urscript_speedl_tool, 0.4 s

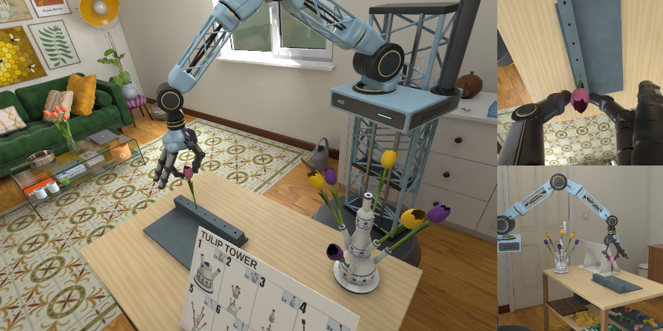R -287 538 833, -2 100 -3, -83 -3 -55, 28, tips 0 -27 175, 30 109 170, 0 24 177, -30 109 170. Base. Camera 776, -6 54 84, 99 11 0

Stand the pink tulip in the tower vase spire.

speedl(in_tool([0.001, 0.000, -0.037, 0.00, 0.00, 0.00]), a=5)
rq_move(234)
set_thumb([0.000, 0.000, 0.000])
set_index([0.000, 0.000, -0.001])
set_middle([0.000, 0.000, 0.000])
set_ring([0.000, -0.017, 0.009])
set_base([0.000, 0.000, 0.000])
